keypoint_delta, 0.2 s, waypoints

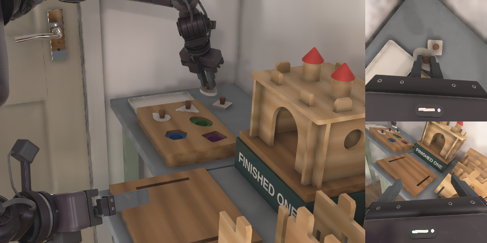R -98 442 644, 62 30 73, 77 -43 -48, 110. L 81 548 1395, 24 90 35, 83 0 -56, 17. Base. Camera 629, 1 43 90, 100 -1 0

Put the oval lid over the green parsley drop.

R500500500500500499500500499 L500498447486501513490501501 B500500500
